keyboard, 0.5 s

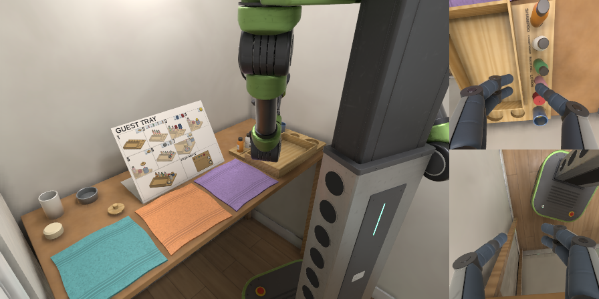R 547 690 966, 0 100 0, -74 0 -67, 55, tips 0 -37 146, 12 36 147, -12 36 147. L 183 526 1182, 1 100 1, -54 0 84, 35, tips 0 27 145, 12 -26 147, -12 -26 147. Base. Camera 677, -1 50 87, 100 2 0

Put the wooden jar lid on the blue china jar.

L> a76 f1 s75 q8
